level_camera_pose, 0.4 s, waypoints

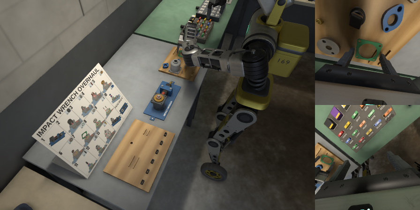R 375 722 1320, 0 100 0, 81 0 58, 110. L 174 878 1130, -8 97 22, -97 -13 22, 74. Base. Camera 911, 0 79 62, 100 0 0
R594680580500600500581500558110 L543719533492597522403487522074 B500500500

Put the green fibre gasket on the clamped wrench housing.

R594681580500600500581500559110 L543720532492597522403487522058
